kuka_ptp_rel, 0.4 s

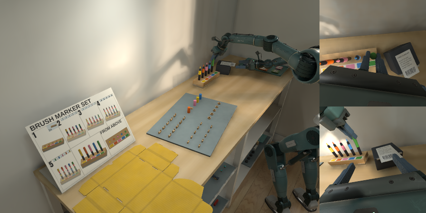R joints 79 -9 -114 47 -45 -16 -34, 654 209 108, 67 72 -18, 73 -68 0, 110. L joints 97 -6 107 42 -96 -56 157, 716 401 153, 48 14 -87, 27 -96 0, 17. Torso joints 352. Base. Camera -836 1264 795, 82 -23 -53, -27 -96 0

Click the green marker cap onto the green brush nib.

L: PTP_REL {A1 -0.51, A2 0.01, A3 0.03, A4 -0.03, A5 0.31, A6 0.43, A7 -0.11}
L: GRIP(31.0)
